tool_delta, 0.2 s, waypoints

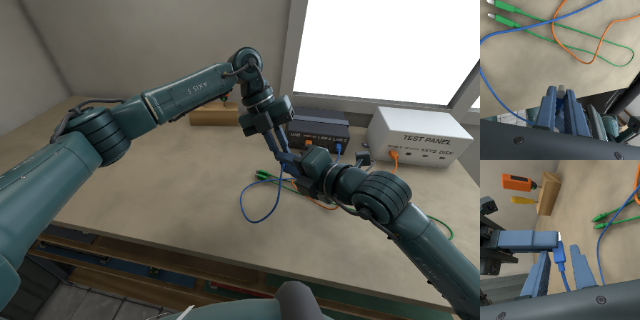R 102 337 365, -51 38 77, 49 87 -11, 28. L 99 331 391, 44 84 -31, 85 -50 -17, 12. Base. Head 13 42. Camera 485, 0 67 74, 100 0 0

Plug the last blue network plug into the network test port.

R500500500500500500472 L500500500500500500488 B500500500
